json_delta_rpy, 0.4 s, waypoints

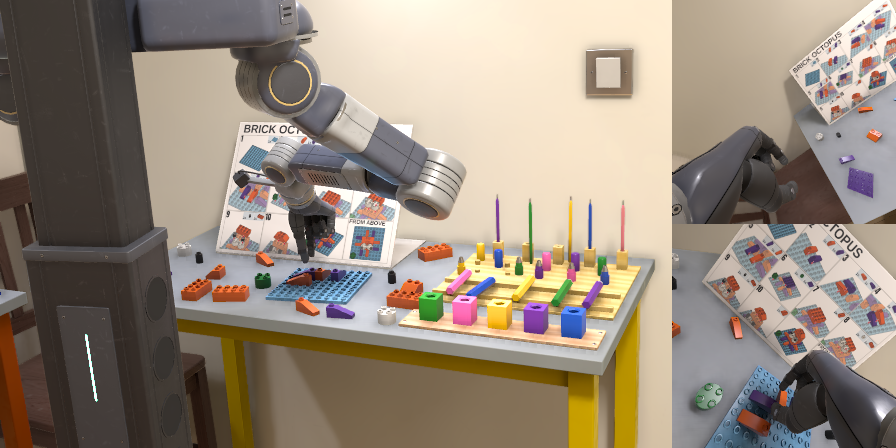R 436 -110 59, 0 0 -100, 100 -3 0, 9, tips 15 29 124, 15 64 126, 7 43 68, -10 40 60, -22 39 55. L 403 320 312, 0 -1 -100, -99 17 0, 14, tips 15 -26 124, 15 -68 126, 6 -44 74, -10 -40 66, -21 -39 60. Base. Camera -1179 -675 600, 92 29 -27, 28 -96 -7

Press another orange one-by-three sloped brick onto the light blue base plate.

{"right": {"position": {"x": -0.2, "y": -0.5, "z": 2.1}, "rotation": {"roll": -0.1, "pitch": 0.0, "yaw": 0.0}, "thumb": {"thumb_x": -0.1, "thumb_y": -0.2, "thumb_z": -0.3}, "index": {"index_x": -0.1, "index_y": -0.7, "index_z": -0.1}, "middle": {"middle_x": -1.0, "middle_y": 0.9, "middle_z": 4.8}, "ring": {"ring_x": 0.1, "ring_y": -0.3, "ring_z": 6.1}, "little": {"little_x": 0.1, "little_y": 0.2, "little_z": 4.8}}, "left": {"position": {"x": 0.4, "y": 0.1, "z": -0.2}, "thumb": {"thumb_x": 0.6, "thumb_y": -0.3, "thumb_z": 0.0}, "index": {"index_x": -0.1, "index_y": 0.4, "index_z": -0.1}, "middle": {"middle_x": -0.1, "middle_y": -0.2, "middle_z": -0.1}, "ring": {"ring_x": -0.1, "ring_y": -0.4, "ring_z": -0.8}, "little": {"little_x": 0.2, "little_y": 0.0, "little_z": 0.0}}, "base": {"forward": 0.0, "left": -0.1, "turn_left": 0.0}}
